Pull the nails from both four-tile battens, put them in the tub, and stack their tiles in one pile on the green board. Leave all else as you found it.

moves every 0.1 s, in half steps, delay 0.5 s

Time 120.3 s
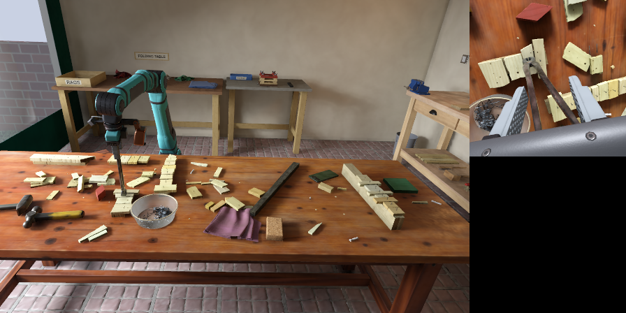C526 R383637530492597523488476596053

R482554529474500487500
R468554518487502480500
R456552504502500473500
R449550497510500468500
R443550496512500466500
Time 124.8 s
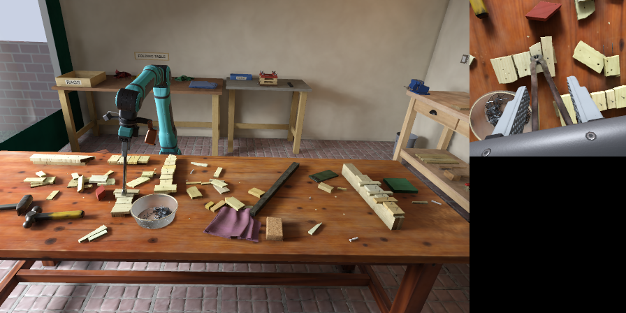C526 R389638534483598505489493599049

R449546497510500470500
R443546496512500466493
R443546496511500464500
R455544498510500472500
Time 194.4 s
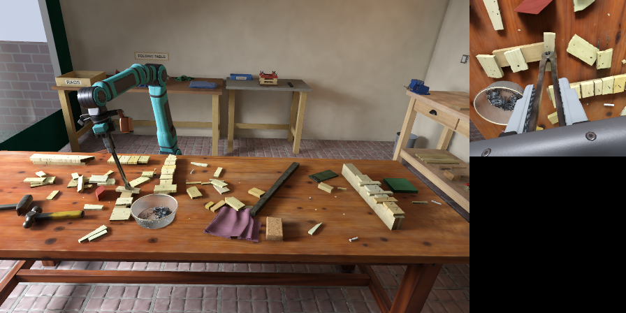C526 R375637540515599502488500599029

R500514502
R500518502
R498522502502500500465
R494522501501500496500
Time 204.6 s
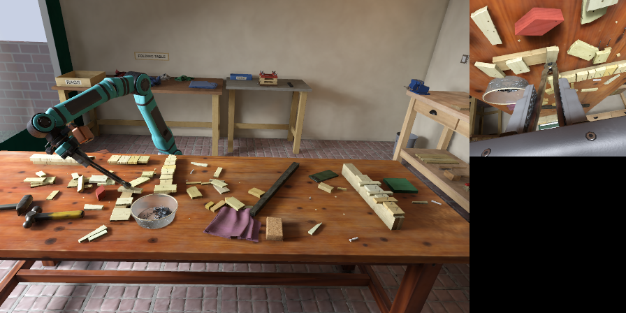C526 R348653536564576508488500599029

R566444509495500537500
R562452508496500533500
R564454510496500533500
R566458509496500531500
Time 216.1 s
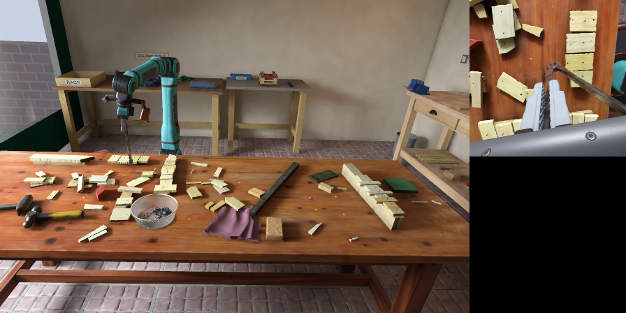C526 R368631592483598507483490598007

R505496525500576500500
R505496525500576500500
R505496525500576502500
R505496524500576502500
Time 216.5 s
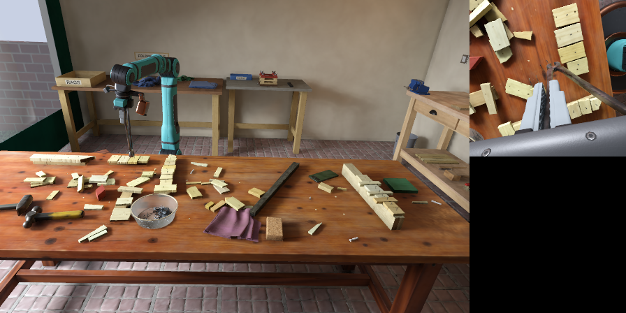C526 R369625594485598511509490599007

R507496523500576502500
R507496523500576500500
R507496523500576500500
R505494524500576500500
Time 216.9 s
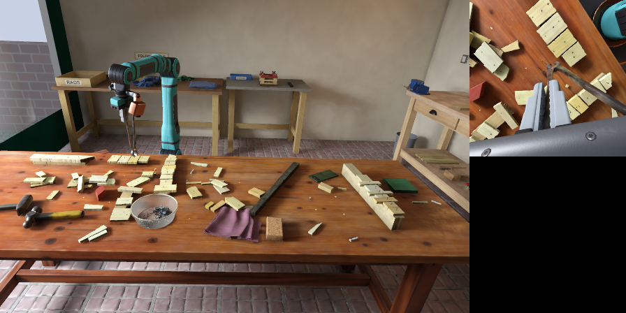C526 R370624598491598516548490587007

R507494521500578500500
R507494521500578500500
R507496521500578500500
R505496522500576500500
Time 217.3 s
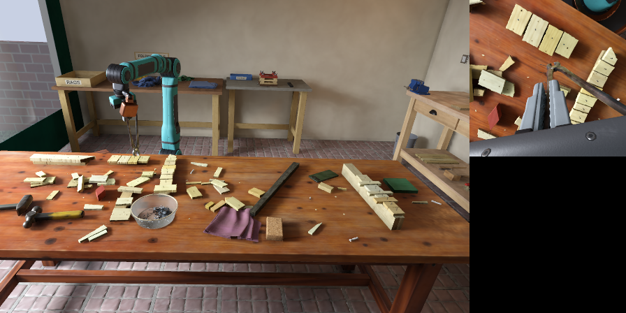C526 R371624601498598518579491561007

R505496522500576500500
R507496521500576500500
R505496522500576500500
R507496521500576500500
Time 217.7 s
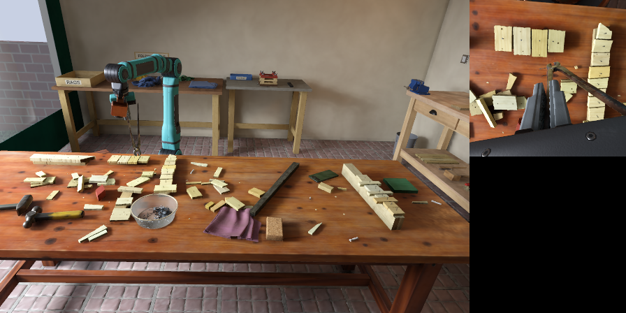C526 R372624605506598517598491518007

R505494520500576500500
R505496520500576500500
R504496518500578500500
R505496520500578500500
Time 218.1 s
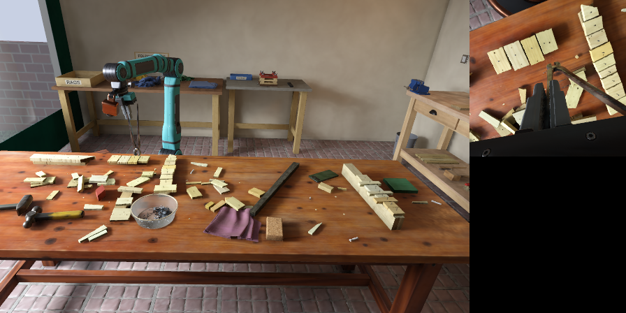C526 R372624607512598514598491483007

R505496520500576500500
R503496520500576502500
R503496520500576500500
R503494524500574500500
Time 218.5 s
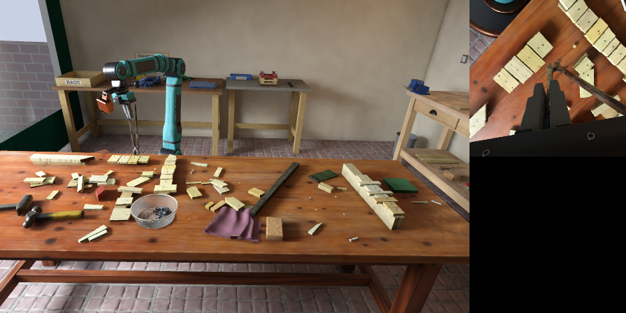C526 R373624610516598508583491445007

R503492526500572500500
R505488534500564500500
R505486540500556500500
R504482548500540500500
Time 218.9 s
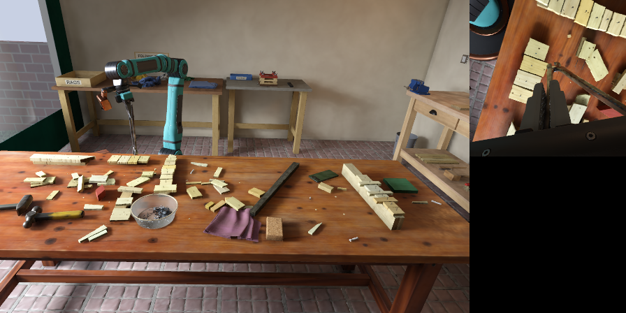C526 R373624613517598501553492416007

R505478552498526500500
R504480548
R505482538
R503488524
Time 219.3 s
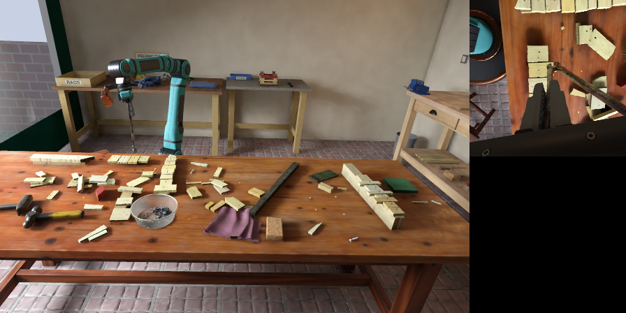C526 R374624617517598495518492402007

R502492514
hold
hold
hold
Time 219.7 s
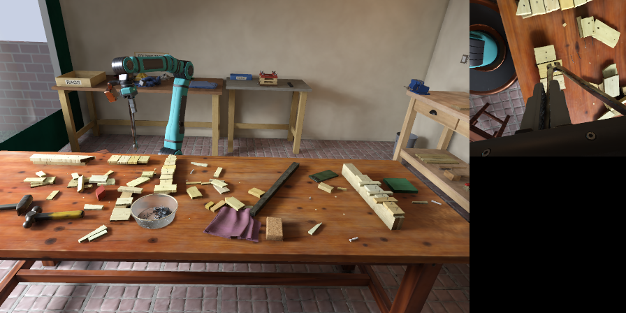C526 R375621624516598492504491400007

hold
R501522508
R502548512498502500500
R504568512
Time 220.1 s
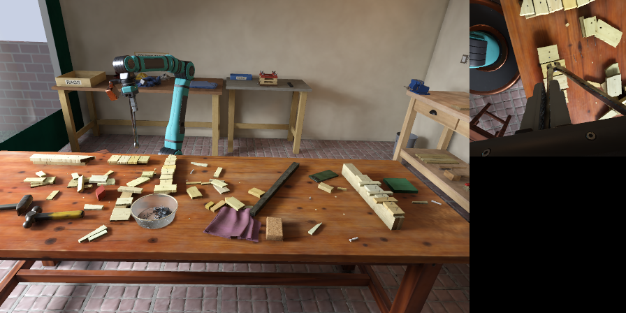C526 R375620626516598492504491400007

R503570508
R507560505
R508546503
R515528504
R519516504
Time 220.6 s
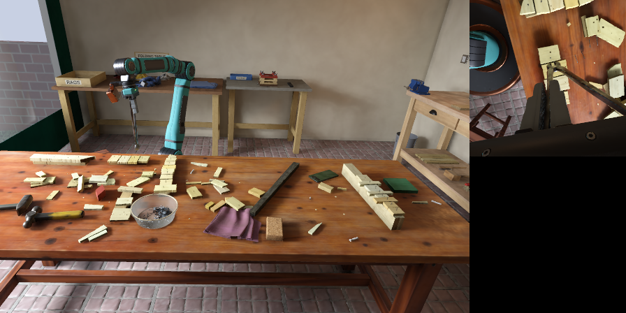C526 R375625627516598492503491400007

R521506503
R516502502
R510498501
R504500501
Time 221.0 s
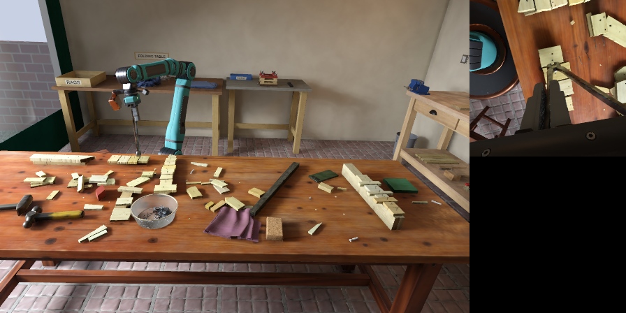C526 R376635627515598491503491400007

R502504502
R500510502
R500508502
R500506500500500500517
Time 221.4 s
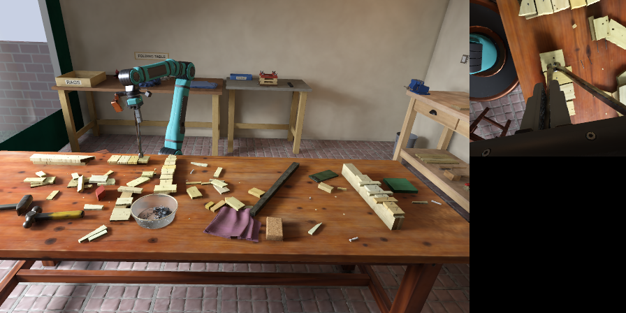C526 R379636628515598491503491400007

hold
R500504500
hold
R500502502
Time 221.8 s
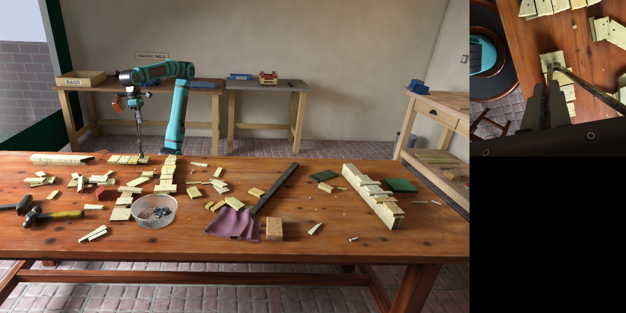C526 R380637628515598491503491400007

R504492501
R510482501
R518476502
R528474500
R534480501
R534486499
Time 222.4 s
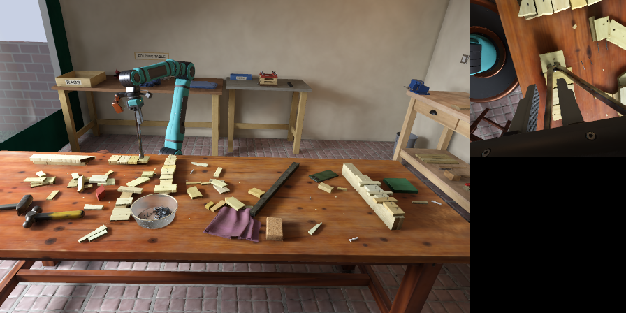C526 R380638628515598491503491400024

R525490491505500505500
R511492478510502513516
R495494466515504518500
R485494464517504520540
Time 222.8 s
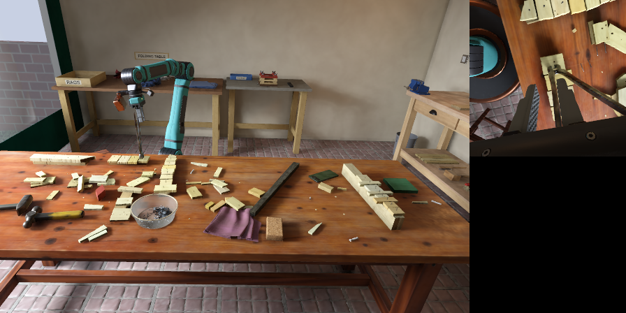C526 R383635628515598491503491400024

R486496472512504517540
R490496485507502509540
R496498497503500504524
R498498502
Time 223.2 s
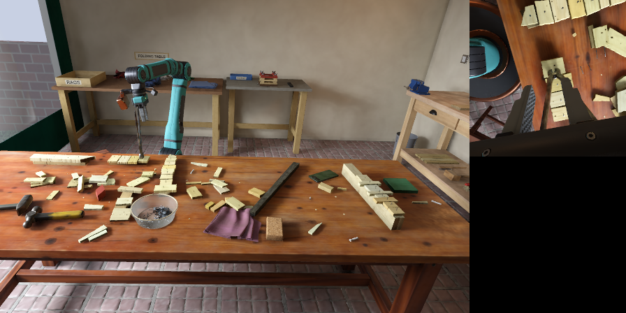C526 R386633626511599494503494400040

hold
R498500500
R484502502
R468506502
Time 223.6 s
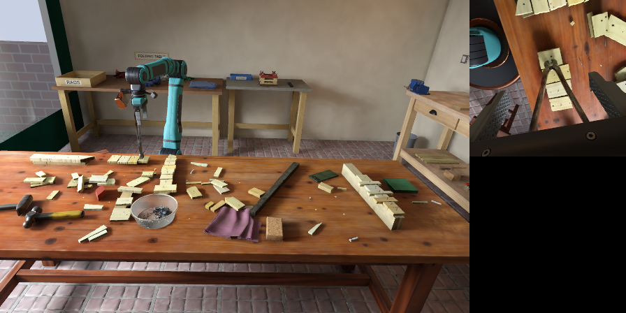C526 R384633621503600500501500400104

R460508501
R462508501
R474506501
R486504502
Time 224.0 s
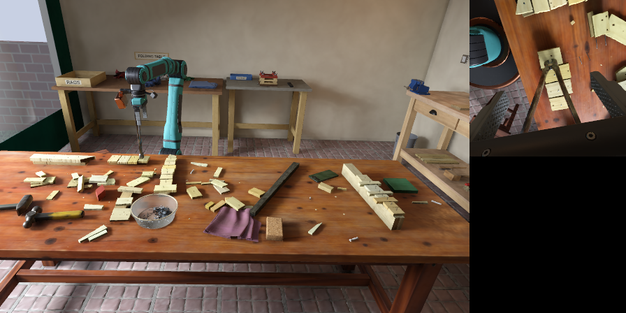C526 R384633621503600501501501400104

R494502503
hold
hold
R500498502500500500460
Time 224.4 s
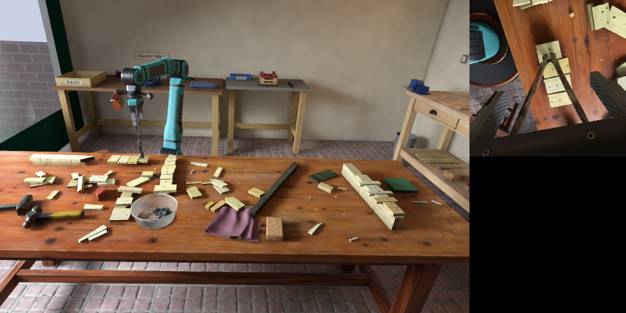C526 R378634621504600501501501400104

R500498502500500500460
R500498502500500500460
R500498502500500500460
R500498502500500500490
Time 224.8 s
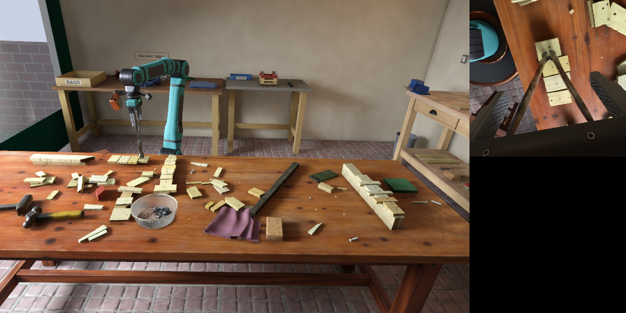C526 R377635621503600501501501400104

R500500502500500500495
hold
hold
hold
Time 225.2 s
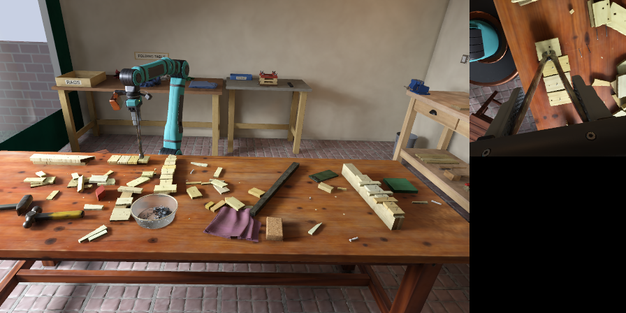C526 R377635621503600501501501400050

hold
R500510502
R500528502
R500536502
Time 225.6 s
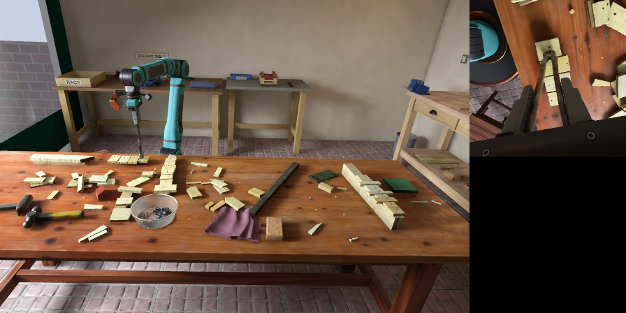C526 R377635621503600501501501400034

R500530502
hold
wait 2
R498528500500500502500
R496536501501500504465
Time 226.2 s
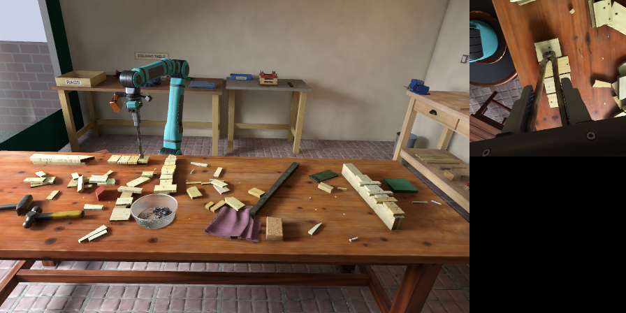C526 R377638621503600501501501400034

R502536500499500508500
R510536501500500512500
R528538500503500522500
R544540500502500532500
R557542500503500540500
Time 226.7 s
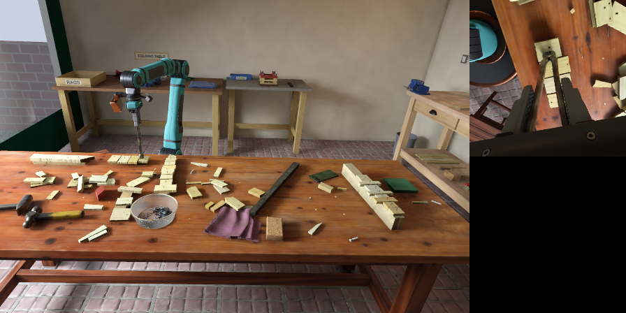C526 R377638622503600500501500400034

R563546500502500544500
R563550500504500544500
R548548500503500536500
R526542499
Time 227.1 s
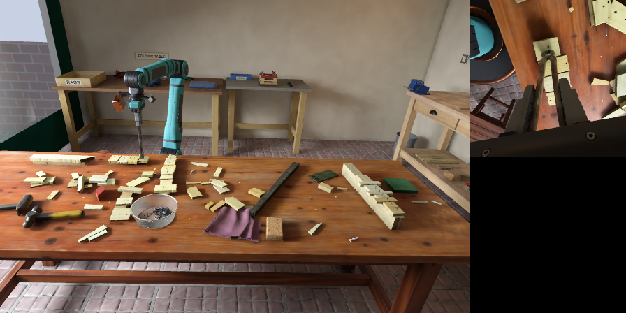C526 R380638622496600499501499400030

R488530500504502501500
R451518498504502483500
R425512500504502471500
R415512499504502467500
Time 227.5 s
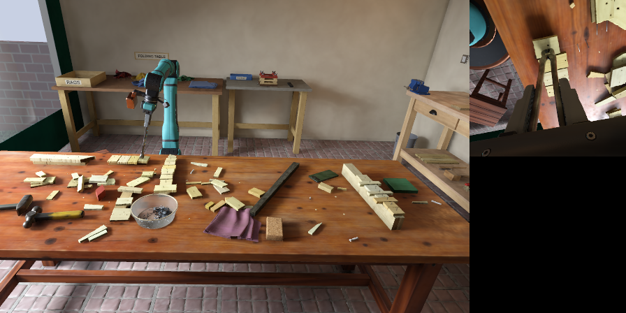C526 R390639622473596498502499400030

R411514500504502467500
R427516500502502473500
R450516501503502479500
R472518500503500492500
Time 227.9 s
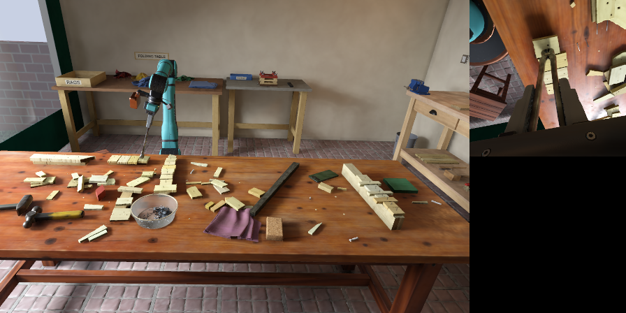C526 R390639622473596499502499400030

hold
R494518501502500502500
hold
hold
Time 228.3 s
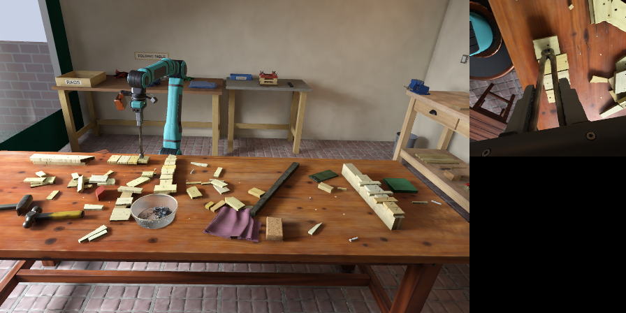C526 R378637621497600499501499400029

hold
R478518503502500500500
R462520503503500494500
R452520502502500488500
R452522502504500487510
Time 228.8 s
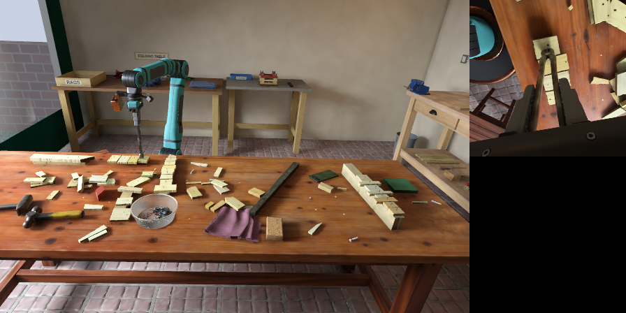C526 R377637621500600499501499400029

R464520503503500490505
R482518502503500494500
R518516502501500506500
R549514502501500520500
R553524501501500522500
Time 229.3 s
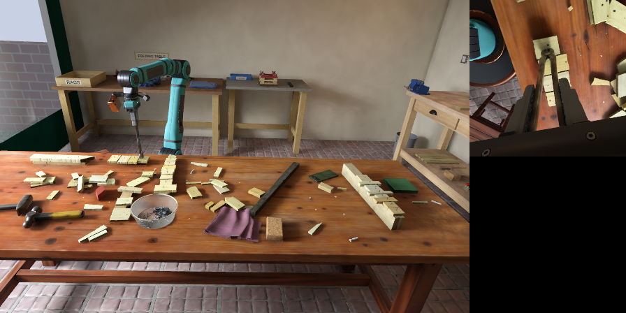C526 R374637621506600499501499400029

R538534501500500516465
R522536501499500510500
R518538502501500510500
R530538500502500518500
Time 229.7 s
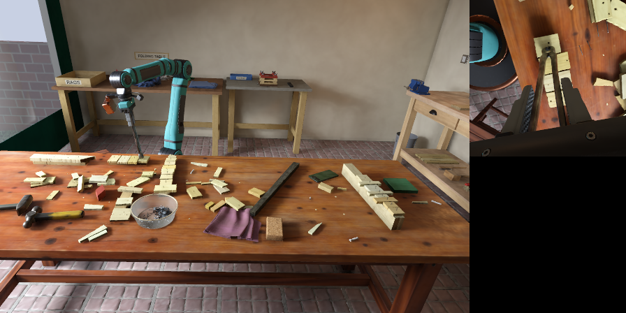C526 R370638622512599500501500400034

R546540500504500528500
R559542500503500536500
R563546500503500540500
R563548500503500540500
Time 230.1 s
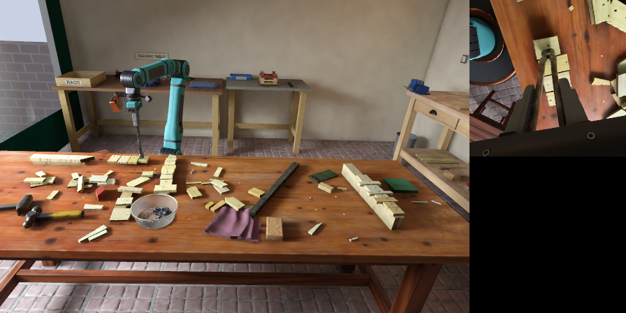C526 R377637622500600499501499400030

R552548499505500534500
R532544500
R498534500504500503500
R462520499504502485500
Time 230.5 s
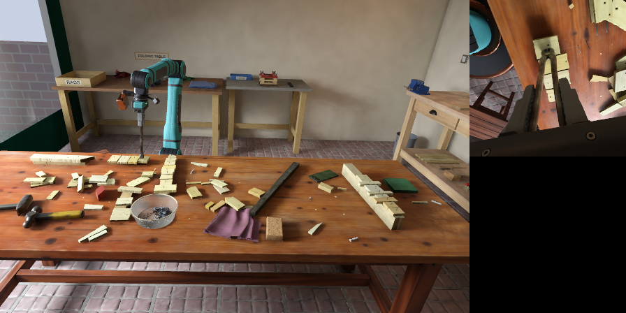C526 R383638622488599499501499400030

R434512501504502473500
R419512499503502465500
R415514499503502465500
R423516500504502469500
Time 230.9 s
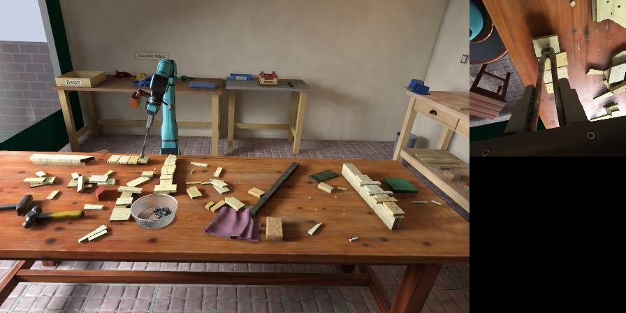C526 R393639622468595498502499400030

R445518499503500477500
R460518501504500483500
R460520501502500488500
R454520502502500488500
